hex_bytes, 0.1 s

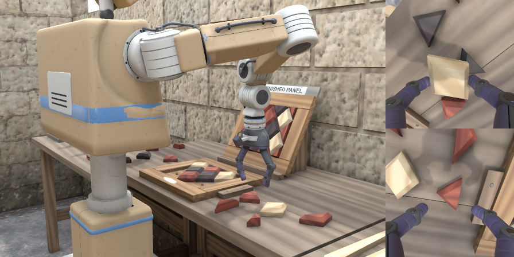R 172 341 1106, 2 100 3, -68 -1 74, 65, tips 0 -41 146, 0 40 147. L -197 338 1577, 0 100 1, 8 -1 100, 52, tips 0 34 146, 0 -35 146. Base. Camera 487, 0 17 98, 100 1 0

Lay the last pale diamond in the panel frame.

88C6F48167F58136AD7C780080080080080080072A6E28097FF7FA7F3B3A800800800800800800800800800
